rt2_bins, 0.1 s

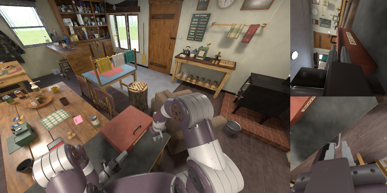R 355 -133 240, 0 0 -100, 27 -96 0, 21. L 327 99 117, 70 -71 -1, -1 0 -100, 14. Base. Camera 27 -10 891, 77 -10 -63, -13 -99 0

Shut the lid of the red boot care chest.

0 128 128 128 128 128 128 199 129 128 128 128 128 128 218 128 128 128
